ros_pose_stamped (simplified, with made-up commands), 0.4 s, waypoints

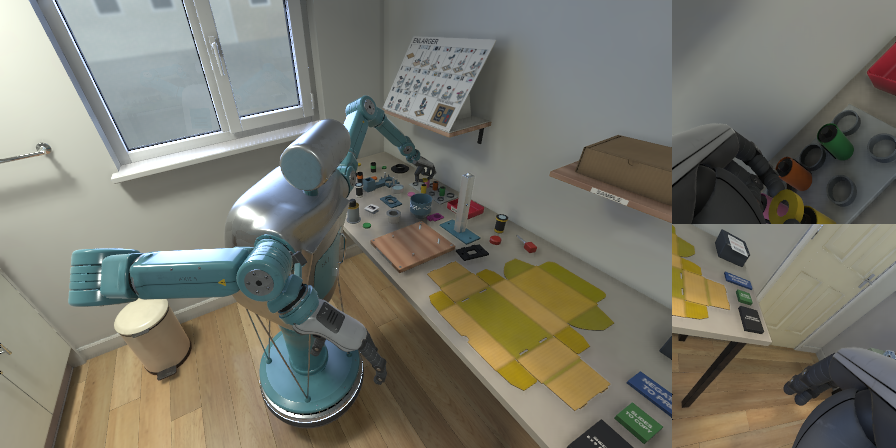R 382 -385 1042, 0 0 -100, 100 0 0, 96, tips 15 -12 123, 21 106 124, 4 106 125. L 344 715 824, 0 -1 -100, -70 -71 0, 13, tips 17 -27 106, 18 -66 108, 7 -45 63. Base. Camera 524 -662 1541, -36 74 -57, 92 38 -9
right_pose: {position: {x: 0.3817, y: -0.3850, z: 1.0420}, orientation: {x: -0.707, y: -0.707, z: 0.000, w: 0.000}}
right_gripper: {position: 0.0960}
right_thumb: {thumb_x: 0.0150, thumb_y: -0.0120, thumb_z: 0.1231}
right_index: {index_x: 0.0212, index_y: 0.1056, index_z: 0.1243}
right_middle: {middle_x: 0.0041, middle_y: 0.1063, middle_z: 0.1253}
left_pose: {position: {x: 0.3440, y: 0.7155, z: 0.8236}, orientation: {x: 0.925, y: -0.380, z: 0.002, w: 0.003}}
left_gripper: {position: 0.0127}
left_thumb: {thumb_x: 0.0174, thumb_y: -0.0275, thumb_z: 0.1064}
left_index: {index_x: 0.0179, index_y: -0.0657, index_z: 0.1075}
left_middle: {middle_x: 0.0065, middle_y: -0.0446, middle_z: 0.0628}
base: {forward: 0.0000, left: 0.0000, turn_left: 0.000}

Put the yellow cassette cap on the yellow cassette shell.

right_pose: {position: {x: 0.3817, y: -0.3849, z: 1.0420}, orientation: {x: -0.707, y: -0.707, z: 0.000, w: 0.000}}
left_pose: {position: {x: 0.3428, y: 0.7147, z: 0.8175}, orientation: {x: 0.925, y: -0.380, z: 0.002, w: 0.003}}
left_gripper: {position: 0.0000}
left_thumb: {thumb_x: 0.0180, thumb_y: -0.0316, thumb_z: 0.1048}
left_index: {index_x: 0.0188, index_y: -0.0596, index_z: 0.1052}
left_middle: {middle_x: 0.0065, middle_y: -0.0446, middle_z: 0.0627}
base: {forward: 0.0001, left: -0.0001, turn_left: 0.000}
